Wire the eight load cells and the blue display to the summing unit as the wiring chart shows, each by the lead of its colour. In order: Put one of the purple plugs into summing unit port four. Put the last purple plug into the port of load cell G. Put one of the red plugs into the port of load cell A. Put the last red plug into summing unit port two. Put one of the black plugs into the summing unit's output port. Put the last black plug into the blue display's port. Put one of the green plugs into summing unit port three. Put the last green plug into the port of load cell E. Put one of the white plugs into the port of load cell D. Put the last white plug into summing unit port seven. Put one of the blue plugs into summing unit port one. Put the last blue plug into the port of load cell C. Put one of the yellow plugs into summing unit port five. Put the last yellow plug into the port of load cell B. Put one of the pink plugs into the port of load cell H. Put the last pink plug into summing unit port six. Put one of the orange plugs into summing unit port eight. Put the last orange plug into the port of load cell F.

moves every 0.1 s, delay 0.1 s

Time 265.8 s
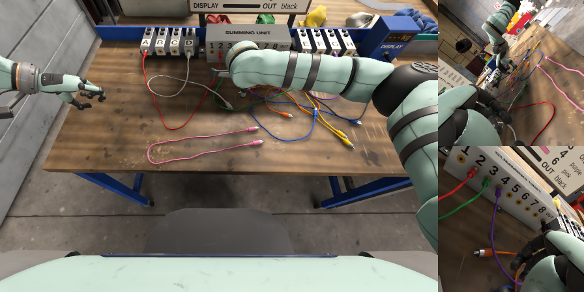C563 R520613355500600500549500587014t514521591i514558592m505537562e581562306 L419597329528596509409529472014t514479591i515442592m506463562e373578252 E500557

R475501492500528500500
R475502490499523500500e450459510
R482501492499519500500e447430507
R492497498501515500500e455440499
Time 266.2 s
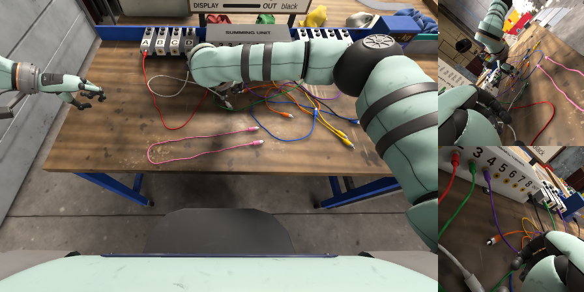C563 R508615351500600499578500563014t514521591i514558592m505537562e559554311 L419597329528596509409529472014t514479591i515442592m506463562e373578252 E500557

R497495500e476472497
R501496499500502501500
hold
R502499500499500500500
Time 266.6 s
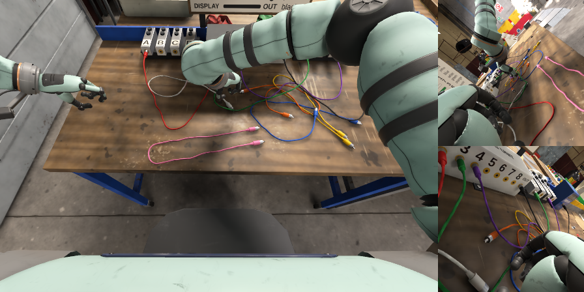C563 R507614352500600501584500554014t514521591i514558592m505537562e548537311 L420597329528596509409530472014t514479591i515442592m506463562e373579252 E500557

hold
hold
R500498498
hold
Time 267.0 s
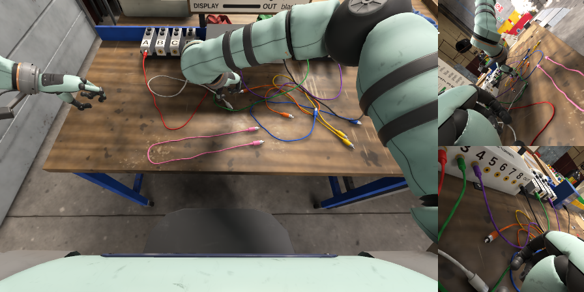C563 R507615352500600500584500554014t514521591i514558592m505537562e548538311 L419597329528596509409530472014t514479591i515442592m506463562e373578252 E500557

R502498498
hold
hold
hold
R502508502500499500500
